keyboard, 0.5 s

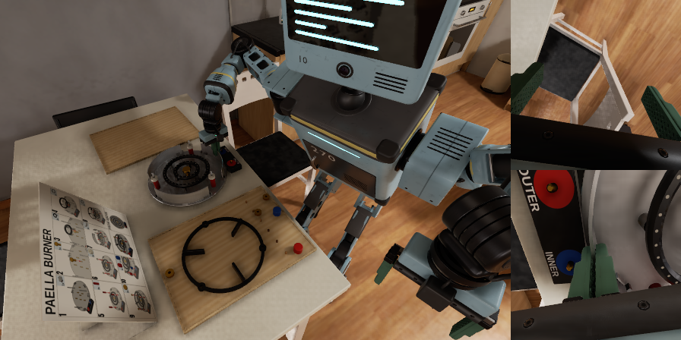R -179 760 900, 0 100 1, -77 0 -64, 3. L 253 461 168, 0 100 0, 72 0 -69, 110. Base. Camera 815, -1 70 72, 100 1 0

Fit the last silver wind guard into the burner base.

R> a1 f5 z15
